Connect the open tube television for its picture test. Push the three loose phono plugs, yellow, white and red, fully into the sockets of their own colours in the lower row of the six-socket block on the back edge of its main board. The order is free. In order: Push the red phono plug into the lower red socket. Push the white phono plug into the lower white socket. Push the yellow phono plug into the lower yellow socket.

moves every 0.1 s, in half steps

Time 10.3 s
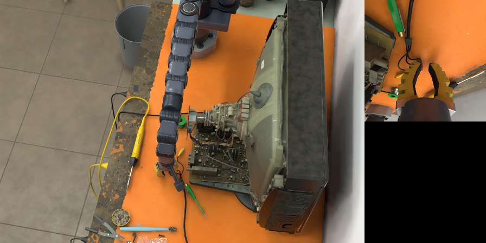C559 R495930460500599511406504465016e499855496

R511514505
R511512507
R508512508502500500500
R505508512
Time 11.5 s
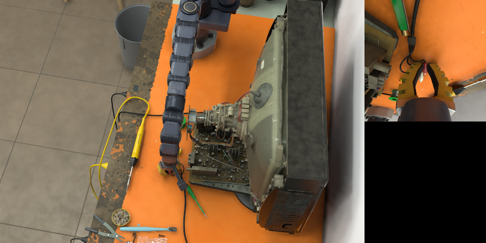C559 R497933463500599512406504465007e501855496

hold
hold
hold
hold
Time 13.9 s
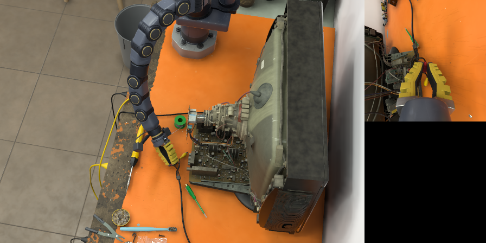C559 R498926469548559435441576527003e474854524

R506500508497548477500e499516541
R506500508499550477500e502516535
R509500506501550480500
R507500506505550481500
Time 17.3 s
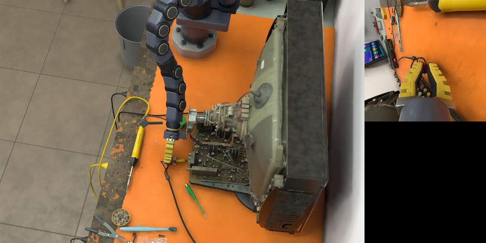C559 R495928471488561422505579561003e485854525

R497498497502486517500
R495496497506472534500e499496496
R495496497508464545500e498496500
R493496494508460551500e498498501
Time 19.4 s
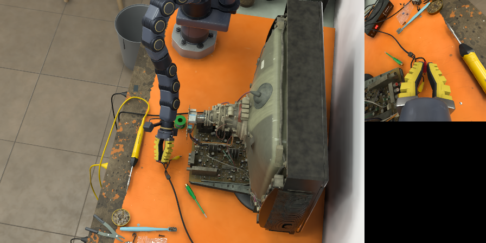C559 R490923470489562422427548549003e481849526

R501480506494530455500e483488521
R509488506495534450500e490492514
R513496507494536447500e497498505
R517506506494536445500e502504499
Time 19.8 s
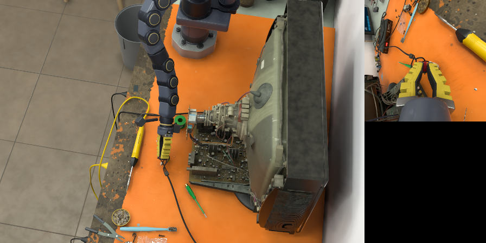C559 R492921471493562422462570560003e479848529

R522514503494536447500e508512494
R524520502495532452500e515518489
R527524500497528460500e518522492
R527520498498518475500e523518489
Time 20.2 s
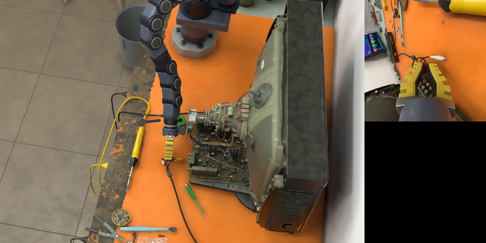C559 R497925472496562422504578562003e481851528

R528514496499508487500e524512485
R523510497
R519506498500502498500
R513504499
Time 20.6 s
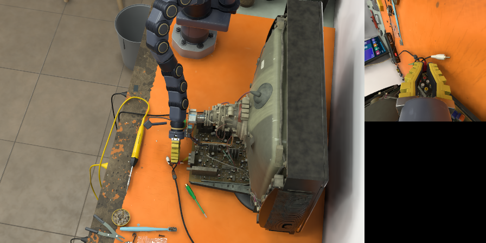C559 R502927471497562422511578561003e486853526

R506502501
hold
hold
hold
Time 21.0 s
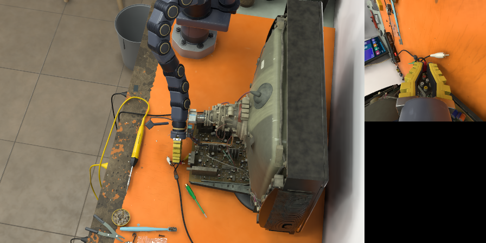C559 R502927471497562422511578561003e486853525

hold
hold
hold
hold
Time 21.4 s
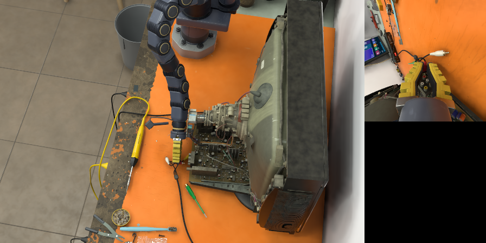C559 R502927471497562422511578561003e486853525

hold
hold
hold
hold
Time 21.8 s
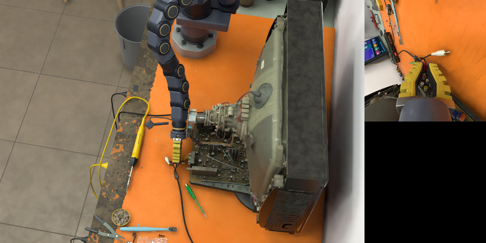C559 R502927471497562422511578561003e486853525

R490498498501492513500
R478498497501482529500
R472496497502472542500
R472496497504464552500e494490492
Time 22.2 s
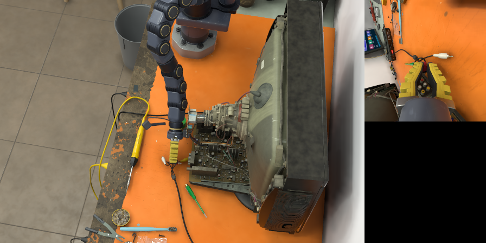C559 R499927471495562422489578562003e486852523

R472494496507460559500e493492496
R473492492507458559500e493490496
R473492492507456557500e493488494
R473490494506458553500
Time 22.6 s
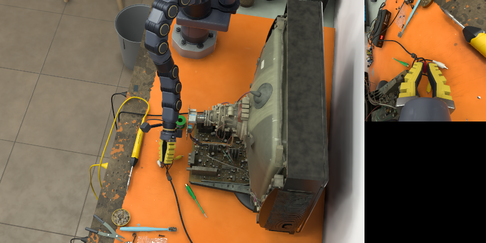C559 R493925469492562422440559554003e484849522

R477484494502468535500
R481478495501480513500
R487470495499492494500
R491466496498502481500
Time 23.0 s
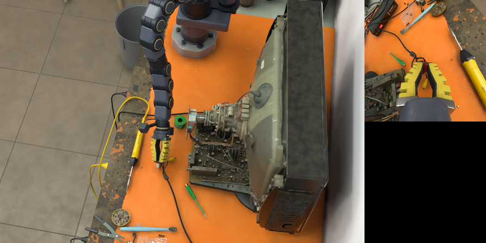C559 R489921468496562422425550543003e480845523

R495470497498510475500
R498480500498512473500
R500488500498508481500
R500496500500504490500
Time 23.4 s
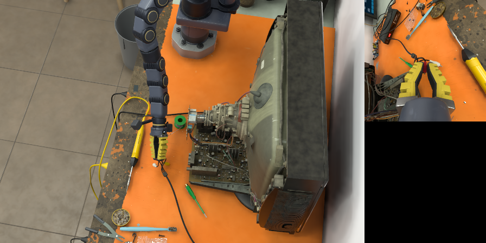C559 R488916468502561421437562547003e475843528

R500498500
hold
hold
hold
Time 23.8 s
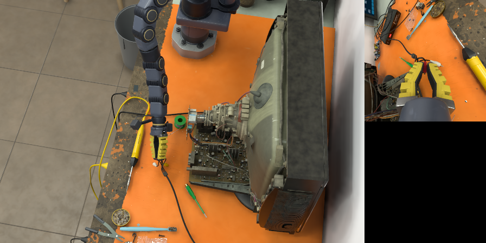C559 R488916468502562421438563547003e475843529

hold
R510500502499510479500
R519500505500520457500e491514520
R525500506500526447500e495510513
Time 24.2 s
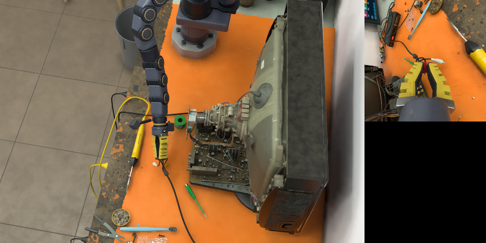C559 R490916468506561421452571551003e474845531

R529502507503528443500e500506502
R529506507505530446500e502508499
R527512506505530452500e507510496
R523520506504526464500e512518493
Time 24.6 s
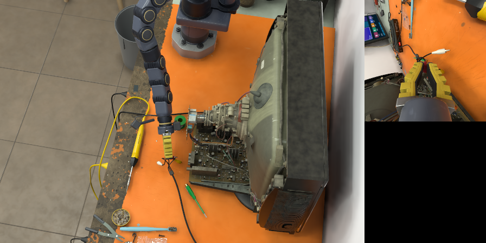C559 R496917470513560421495580560003e475846531

R519526507504522476500e514524493
R517532506503518488500
R516532504502514499500
R512526501503514507500
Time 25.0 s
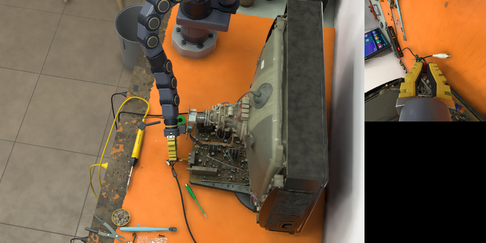C559 R500924471508560421512579561003e479851529

R510520502504514511500
R510516502502512511500
R510510500501508506500
R508504500501504502500
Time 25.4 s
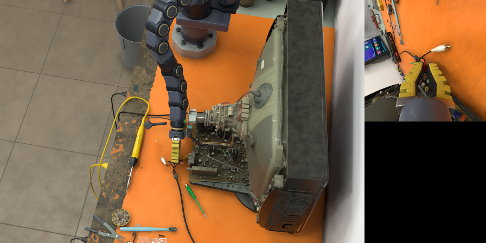C559 R502927471497561421512579561003e486853525

hold
R502500500500502502500
hold
hold
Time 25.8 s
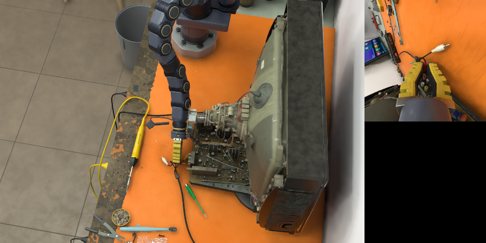C559 R502927471496562421512579561003e487853524

hold
hold
hold
hold
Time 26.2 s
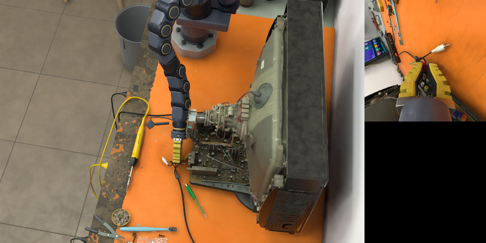C559 R502927471496562421512579561003e487853525

R504500499
R510500500500498498500
R513500499
R511500498
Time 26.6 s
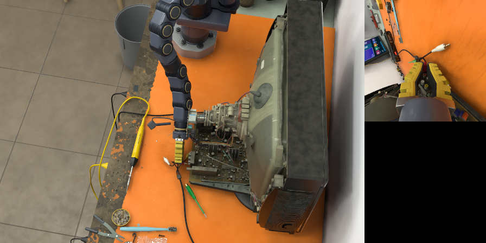C559 R504927471497562421512578561003e488853524

R511500498
R510500500
R510500500
R509500498
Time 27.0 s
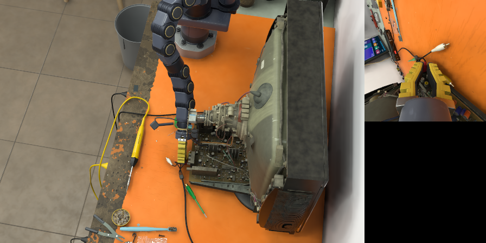C559 R507927471497562421512578561003e490853524

R509500498
R508500500
R510500500
R512500501
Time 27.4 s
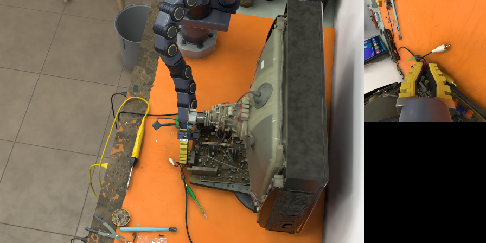C559 R508927470496562421512578561003e491853523

R515500499
R516500500500498500500
R518500500
hold
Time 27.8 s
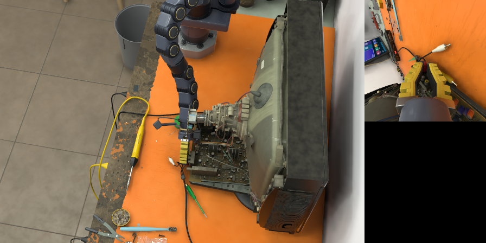C559 R508927470495561421513579560003e493853523

hold
hold
hold
hold
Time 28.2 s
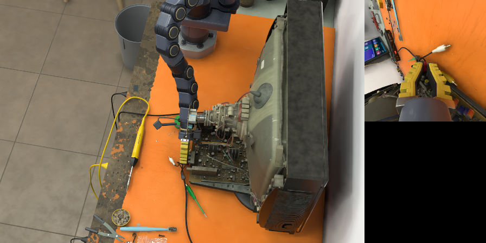C559 R508927470495561421513579560003e493853523

hold
R518500500
R519500498
R521500499
hold
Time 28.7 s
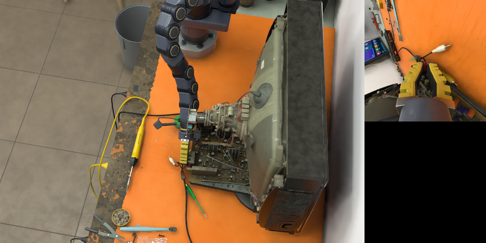C559 R508927470494561421513579560003e493853523

hold
R510500500
R502500500
R498500501
R496500501
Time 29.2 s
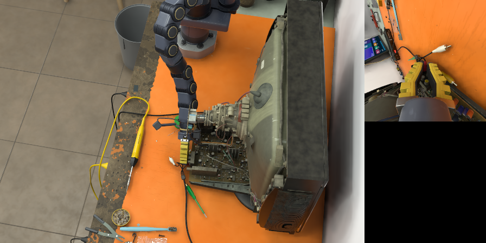C559 R508927470496562421512579561002e492853523

hold
hold
hold
R496500501500500500512
hold
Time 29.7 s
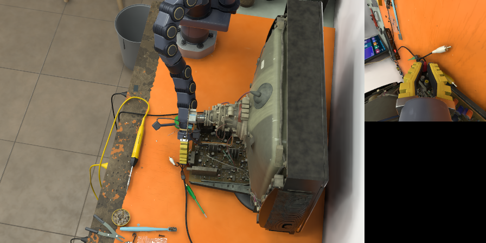C559 R508927470497562421512578561017e491853523

hold
hold
R497496503500498498500
R492494508499492494500
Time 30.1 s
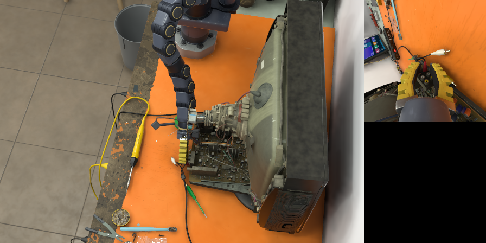C559 R507927471499562421512578561020e490853524

R481492510496488489500
R465492510496486489500e437500524
R456494510498486489500e439496523
R458494513500488492500e445498526
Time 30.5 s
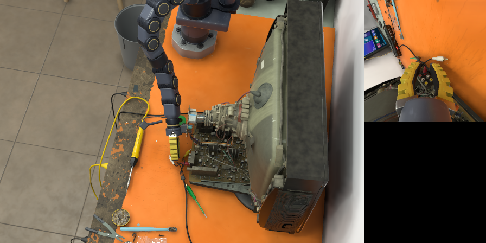C559 R500925473511560421512578561020e478853529

R469494511499492494500e460500523
R482498506499494496500
R491500502
hold
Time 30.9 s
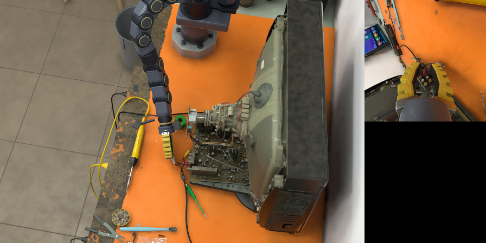C559 R496925474516559421512578561020e472853532

hold
hold
R496494501494482507500
R491490502488464516500
R491492502487456522500
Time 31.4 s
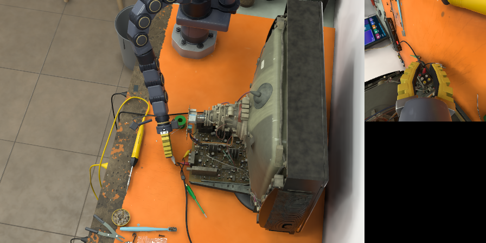C559 R495924475523557421499581558020e469852532

R496496499489454522500
R499496498493452523500
R500498498494452523500
R500498498496454524500
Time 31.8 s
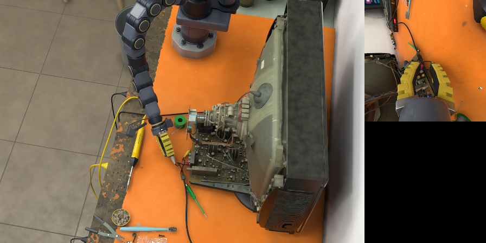C559 R495923474540557428467582547020e467849526

R501498496496454524500
R501498496498454524500
R503500497500454525500
R501500494502454527500
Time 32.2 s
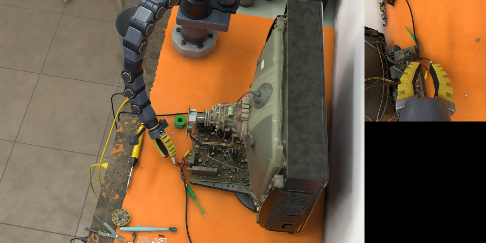C559 R495923474551565443439574529020e470845520

R503500495506456528500
R503500495508456529500
R503502495508458529500
R503502495512460529500
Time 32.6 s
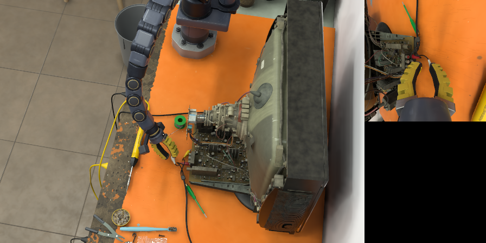C559 R496923473551578464418557508020e476842514

R503502495515460530500
R503502495517462533500
R505504497519466533500
R505504497520470536500
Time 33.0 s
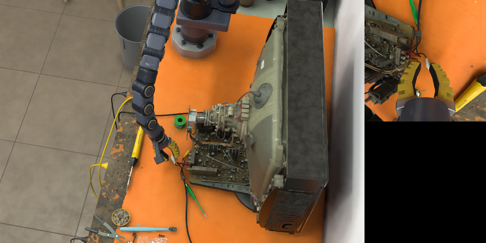C559 R497924472538592488407536489020e484841509

R503502495522472538500
R505504497520478538500
R503506497516486535500
R504506499511492523500
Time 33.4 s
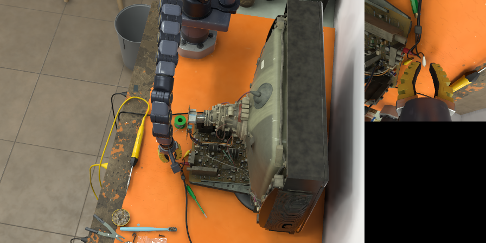C559 R498924471512599506404513477020e493843505

R502502500507496512500
R500500500
hold
hold
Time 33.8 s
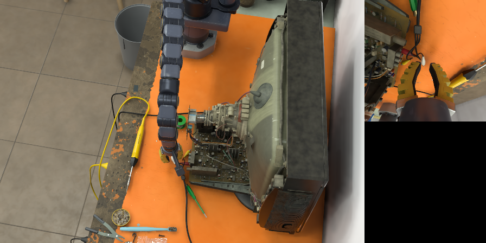C559 R498925471506599509403508475020e495844504

hold
R500500500
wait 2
R506516499500490502495
R513530499500482502500
R513532499500486502500
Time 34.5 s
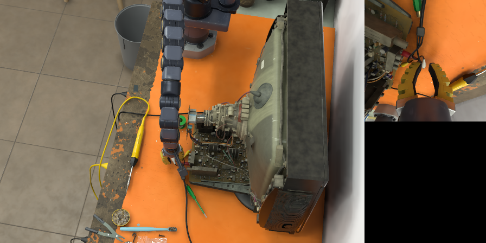C559 R499928471505599509405508469017e496847503

R506528501
R503520503
R501514502
hold
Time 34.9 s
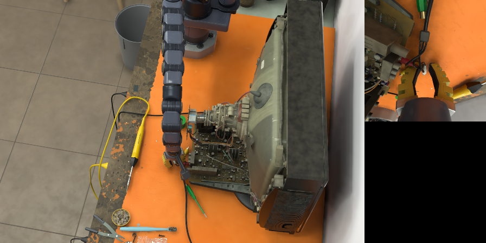C559 R500933471504600509406507467017e497851503

R500504500
hold
hold
hold
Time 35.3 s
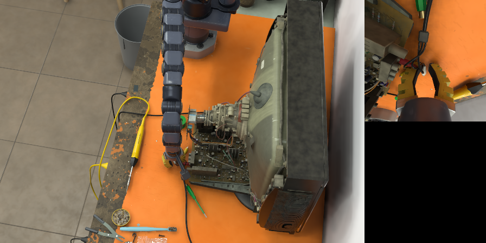C559 R500933471504600509406507467017e497851503

hold
R500500502500500498483
R499498504
hold
